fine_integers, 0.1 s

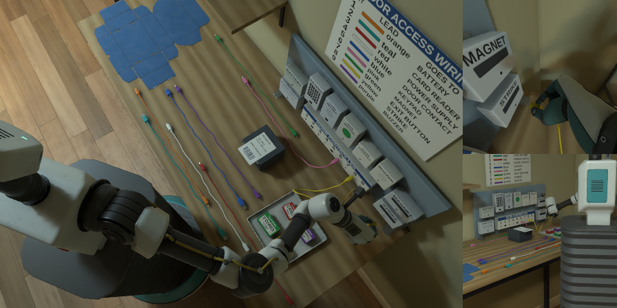R 279 -807 70, 45 -44 -78, -65 -76 5, 0, tips 19 36 124, 16 57 126, 6 45 63, -10 43 56, -22 41 51. Base. Camera -32 -498 1216, 32 16 -93, 34 -94 -5
27902,-80731,6982,25623,-9267,8756,18,1935,3558,12408,1622,5679,12556,629,4475,6251,-1017,4316,5601,-2195,4134,5085,0,0,0

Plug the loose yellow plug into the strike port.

28843,-81289,6075,26051,-8909,9445,7,1735,6258,11208,2150,2926,11190,625,4429,6310,-1070,4267,5558,-2147,4115,5101,11,10,2
